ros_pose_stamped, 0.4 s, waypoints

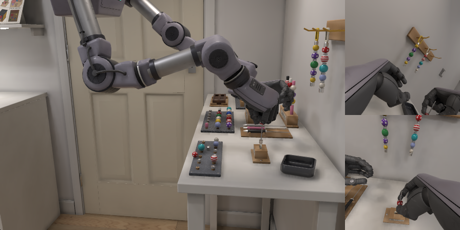R 571 -298 105, 5 44 -90, 97 -25 -7, 3, tips 14 34 124, 22 60 125, 5 44 68, -11 41 61, -27 39 55. L 619 -186 142, 0 -98 -19, -95 6 -29, 21, tips 15 -29 125, 22 -65 126, 5 -65 125, -12 -65 122, -32 -65 109. Base. Camera 481 -1140 338, -17 95 -25, 99 17 -2
right_pose: {position: {x: 0.5705, y: -0.2983, z: 0.1052}, orientation: {x: -0.776, y: -0.590, z: -0.156, w: 0.163}}
right_gripper: {position: 0.0026}
right_thumb: {thumb_x: 0.0143, thumb_y: 0.0342, thumb_z: 0.1243}
right_index: {index_x: 0.0216, index_y: 0.0600, index_z: 0.1252}
right_middle: {middle_x: 0.0050, middle_y: 0.0435, middle_z: 0.0685}
right_ring: {ring_x: -0.0115, ring_y: 0.0409, ring_z: 0.0614}
right_little: {little_x: -0.0273, little_y: 0.0385, little_z: 0.0549}
left_pose: {position: {x: 0.6193, y: -0.1860, z: 0.1418}, orientation: {x: 0.456, y: -0.623, z: 0.511, w: 0.377}}
left_gripper: {position: 0.0207}
left_thumb: {thumb_x: 0.0153, thumb_y: -0.0290, thumb_z: 0.1247}
left_index: {index_x: 0.0220, index_y: -0.0648, index_z: 0.1255}
left_middle: {middle_x: 0.0050, middle_y: -0.0647, middle_z: 0.1254}
left_ring: {ring_x: -0.0124, ring_y: -0.0651, ring_z: 0.1218}
left_little: {little_x: -0.0319, little_y: -0.0652, little_z: 0.1093}
base: {forward: 0.0000, left: 0.0000, turn_left: 0.000}

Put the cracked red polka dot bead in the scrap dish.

right_pose: {position: {x: 0.5811, y: -0.3062, z: 0.1733}, orientation: {x: -0.752, y: -0.627, z: -0.138, w: 0.146}}
right_gripper: {position: 0.0000}
right_thumb: {thumb_x: 0.0151, thumb_y: 0.0393, thumb_z: 0.1228}
right_index: {index_x: 0.0206, index_y: 0.0556, index_z: 0.1237}
right_middle: {middle_x: 0.0050, middle_y: 0.0435, middle_z: 0.0687}
right_ring: {ring_x: -0.0114, ring_y: 0.0410, ring_z: 0.0614}
right_little: {little_x: -0.0271, little_y: 0.0386, little_z: 0.0548}
left_pose: {position: {x: 0.6194, y: -0.1861, z: 0.1418}, orientation: {x: 0.456, y: -0.623, z: 0.511, w: 0.377}}
left_gripper: {position: 0.0204}
left_thumb: {thumb_x: 0.0153, thumb_y: -0.0299, thumb_z: 0.1242}
left_index: {index_x: 0.0220, index_y: -0.0647, index_z: 0.1251}
left_middle: {middle_x: 0.0050, middle_y: -0.0648, middle_z: 0.1254}
left_ring: {ring_x: -0.0126, ring_y: -0.0651, ring_z: 0.1218}
left_little: {little_x: -0.0318, little_y: -0.0655, little_z: 0.1093}
base: {forward: 0.0000, left: -0.0001, turn_left: 0.000}
